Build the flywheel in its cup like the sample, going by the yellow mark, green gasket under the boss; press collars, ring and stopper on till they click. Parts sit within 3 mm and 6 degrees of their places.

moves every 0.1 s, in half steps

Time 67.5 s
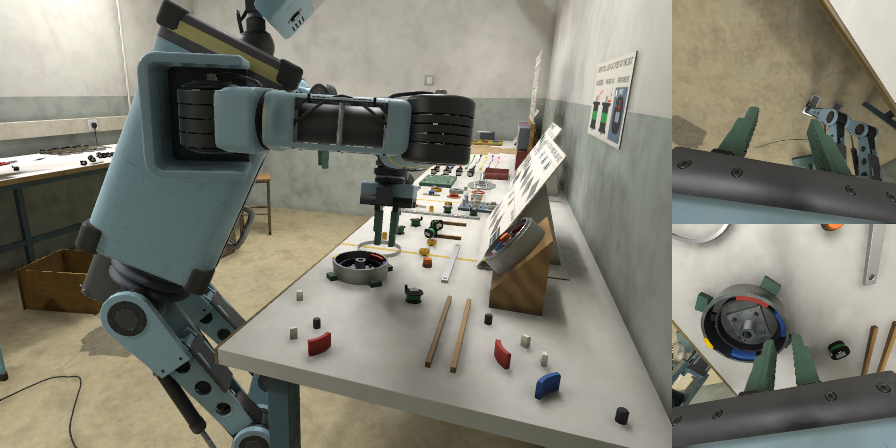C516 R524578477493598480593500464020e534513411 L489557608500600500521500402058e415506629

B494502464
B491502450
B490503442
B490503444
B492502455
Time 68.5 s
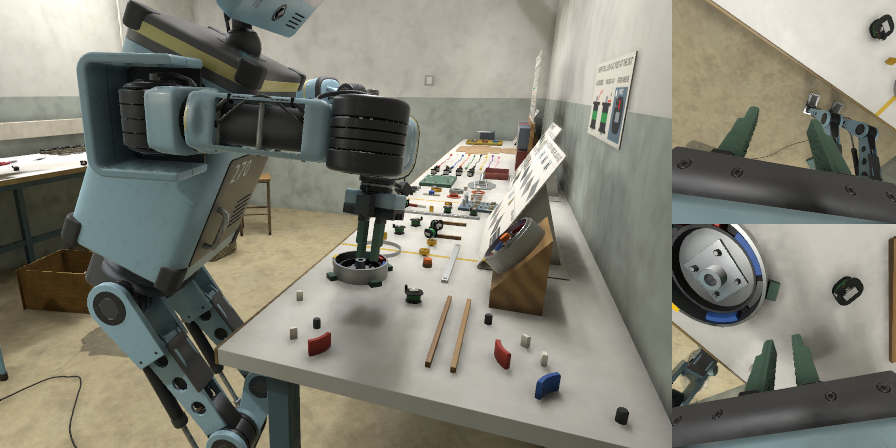C516 R514578457489598482583500444020e509514391 L510557593500600500498500400058e442506631

hold
R509500486500498500500
R523500471501496499500
R539500448503490497500
R555500429506482497500
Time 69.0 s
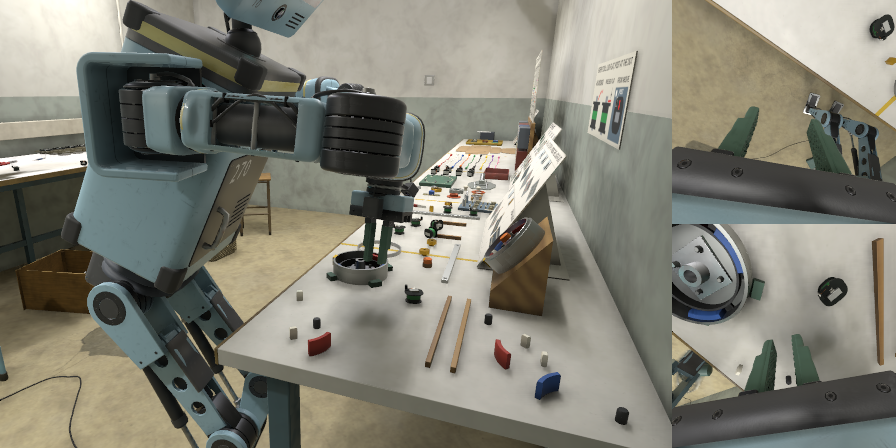C516 R519578451490598483585499447020e506513386 L509557593500600500498500400058e442506631

R565502417507478496500
R567502416507474496500
R568500414507472496500
R567500416510470496500e464492454
R565500414510468496500
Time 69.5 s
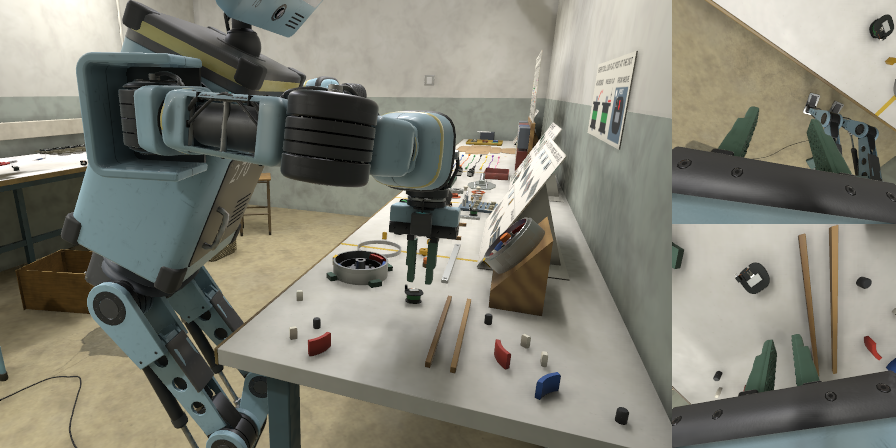C516 R535578431496599488594500467020e496512370 L509557593500600500498500400058e442506631

R565500414510470496500
R567502416509470498500
R567502416509472498500
R564512418507476499500
R555522426506478497500
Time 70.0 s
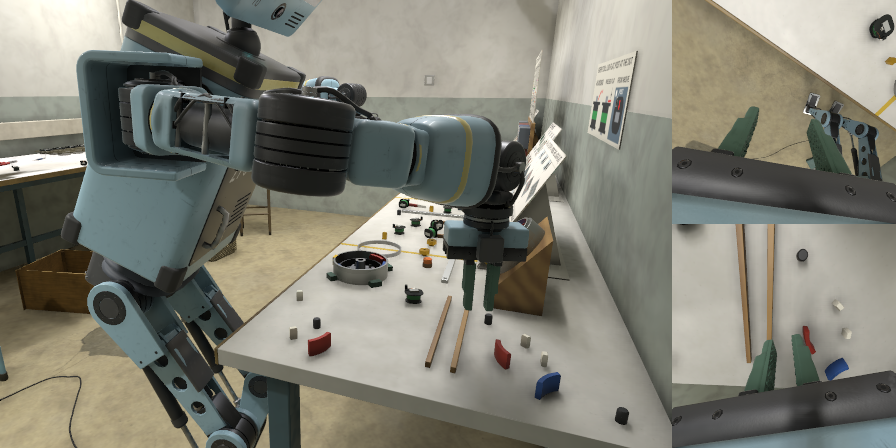C516 R555579405499600498600501495020e491514365 L509557593500600500498500400058e442506631

R538526452503484497500
R517528477501492499500
R506518495
R501506499
hold
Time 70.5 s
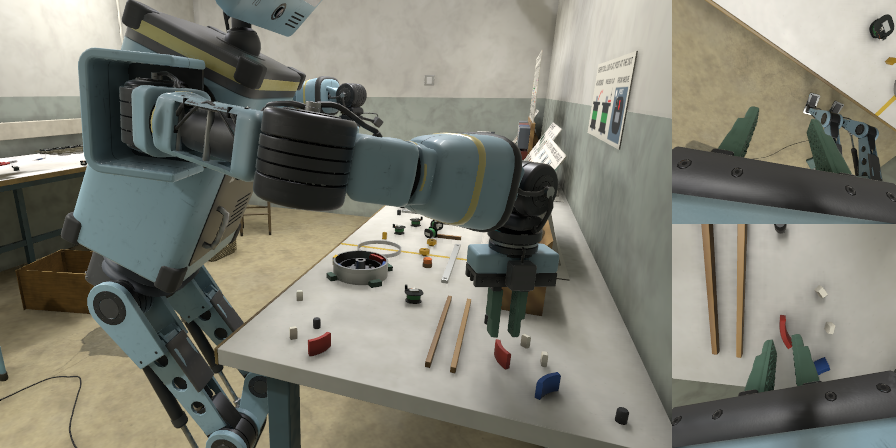C516 R561584399500600500600500503020e491517365 L509557593500600500498500400058e442506631

hold
hold
R500516500499498501500e507498505
R500530500499496501500
R501530501
R501522501
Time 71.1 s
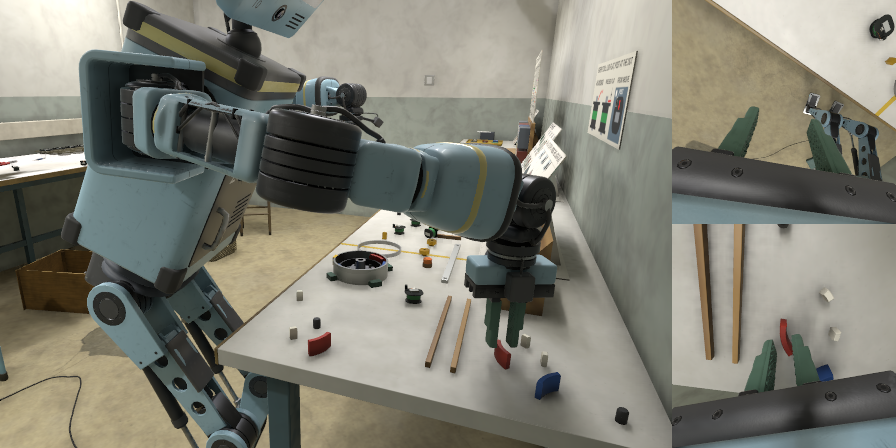C516 R560589399500600499600501505020e492518366 L509557593500600500498500400058e442506631

R499516501
hold
hold
hold
R501498499500500500480
hold
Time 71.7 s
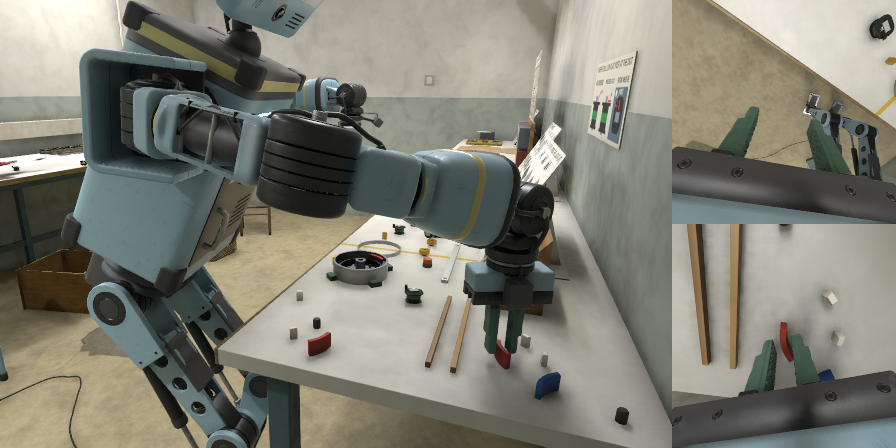C516 R560591399500600500600500505018e492519366 L509557593500600500498500400058e442506631

R500500500
hold
R500494500
R500480500
R501466501
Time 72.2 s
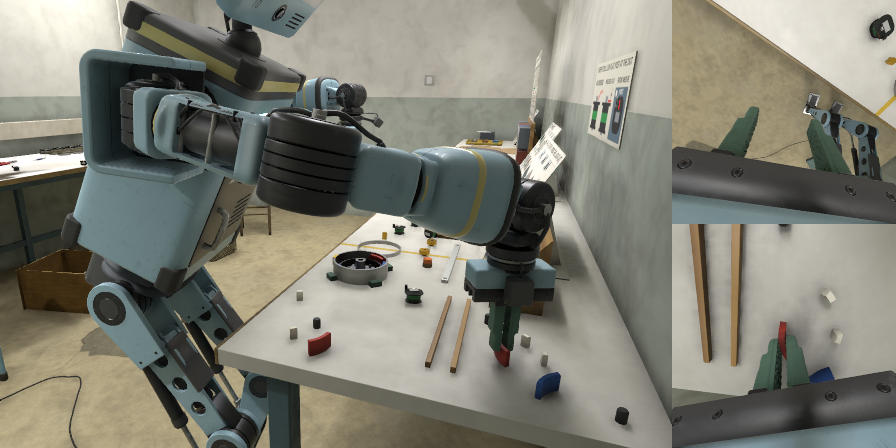C516 R560589399500600500600500505008e492518366 L509557593500600500498500400058e442506631

R499456501
R492446510
R483440526500504500500
R469450549500508500500e495472494
R454468571501508501500e497480497
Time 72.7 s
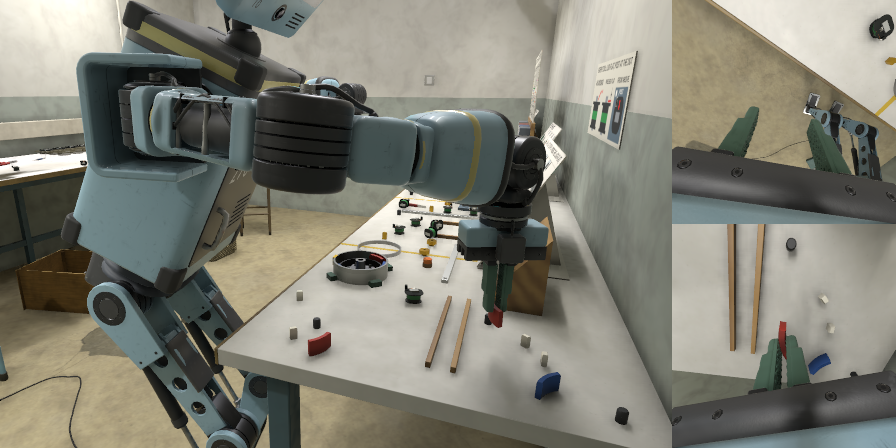C516 R557576404500600499600500502008e491512364 L509557593500600500498500400058e442506631

R443486584501510501500e501490501
R440498586501510501500e505498506
R443500586501512501500e512500513
R442502588501512501500e519502518
R442500588500512500500e523500525
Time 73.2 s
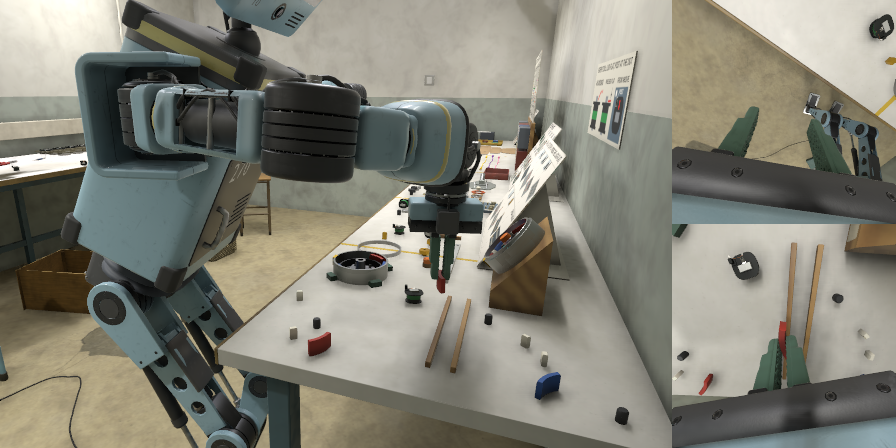C516 R542574425500600500600500493008e493510367 L509557593500600500498500400058e442506631

R440500586500512500500e525502528
R443498586501514501500e529500535
R440504586501514501500
R443498586500514500500
R442500585500512500500
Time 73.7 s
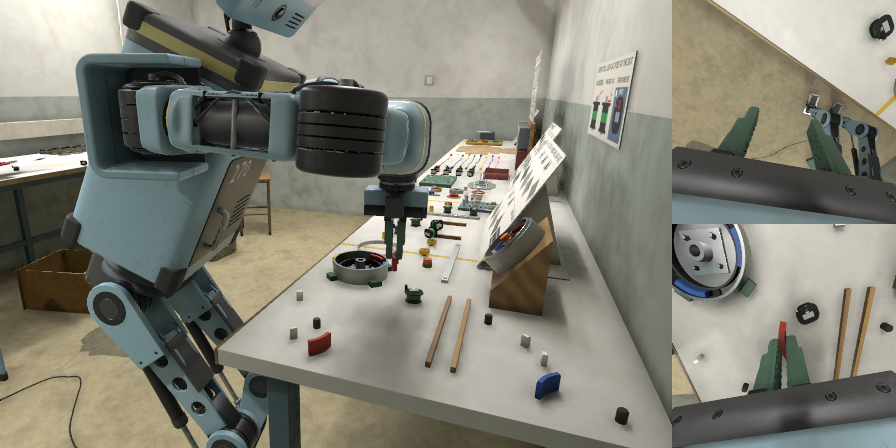C516 R524574451500600499598500479008e502511377 L509557593500600500498500400058e442506631

R443500586501512501500
R442500588501512501500e536502570
R440500586500512500500e534500574
R442500585500512500500e531504582
R445510582500510500500e527512581
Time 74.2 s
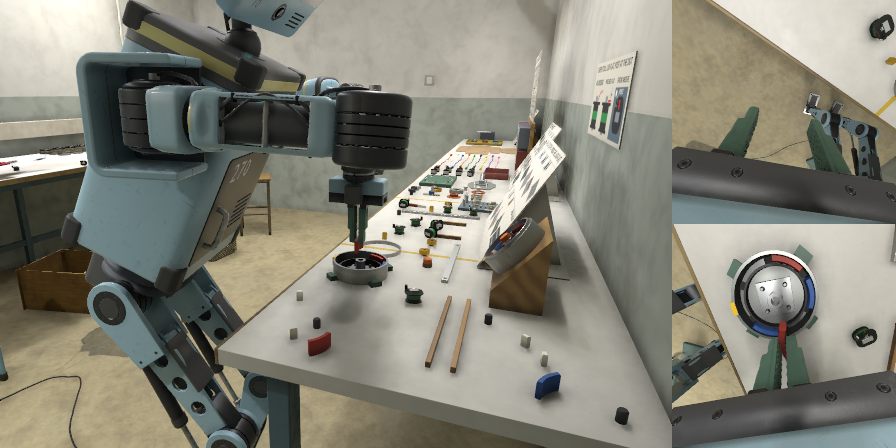C516 R508574475500600499595500468008e511512398 L509557593500600500498500400058e442506631

R451524574500508500500e520520579
R463534555501506501500e511526560
R482534527
R495526507501500499500
hold
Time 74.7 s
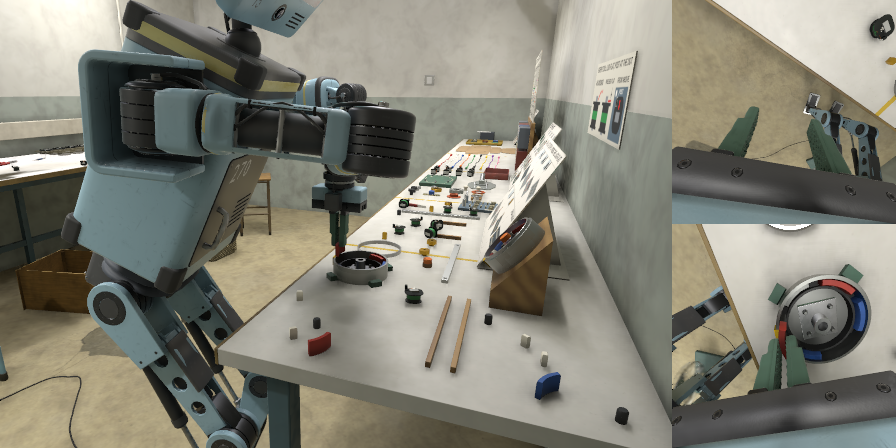C516 R500581486500600500593500464008e514518411 L509557593500600500498500400058e442506631

R499502499
hold
R500500500
hold
R500502500500502500500
R500510500
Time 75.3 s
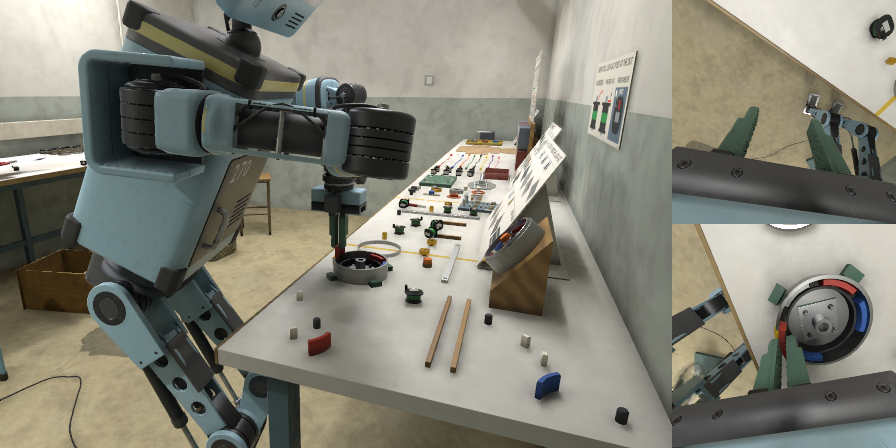C516 R500582486500600500593500463008e514518411 L509557593500600500498500400058e442506631

R500520500
R500524500
R500522500
R499516501
R499508501
